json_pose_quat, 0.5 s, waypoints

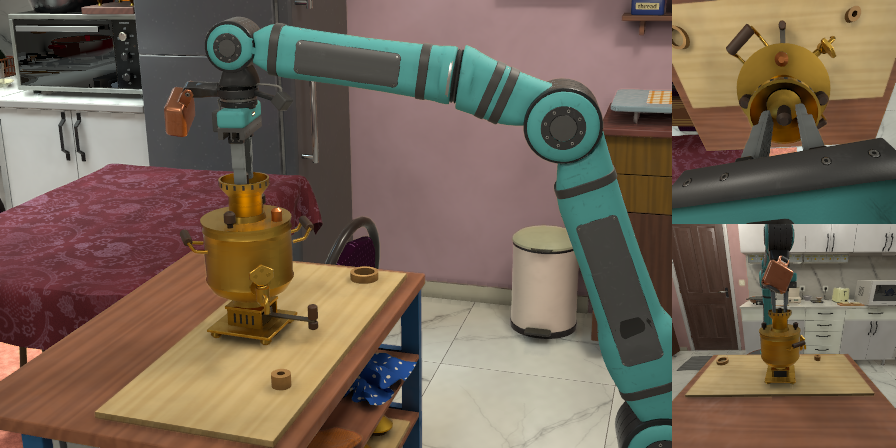R 774 -128 305, 0 0 -100, 18 98 0, 30. Camera 589 1465 722, 2 -95 -31, -100 -1 -3
{"arm": {"position": [0.774, -0.128, 0.305], "rotation": [0.001, -0.088, -0.996, -0.001], "gripper": 0.030}}

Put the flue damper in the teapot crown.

{"arm": {"position": [0.724, -0.120, 0.381]}}
